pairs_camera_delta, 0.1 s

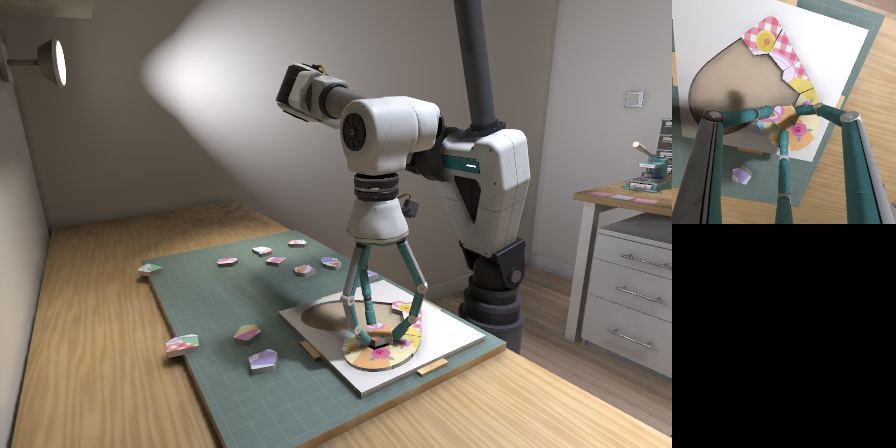R 62 157 608, 4 96 29, 27 27 -93, 39, tips 0 -25 199, 22 13 199, -23 13 199. Base. Camera 1169, -3 -96 -28

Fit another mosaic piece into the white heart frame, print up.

position x=+0 y=+3 z=+0 grip=-15 thumb thumb_x=+0 thumb_y=+8 thumb_z=-1 index index_x=-10 index_y=-6 index_z=-2 middle middle_x=+10 middle_y=-6 middle_z=-3 | base forward=+0 left=+0 turn_left=+0.0
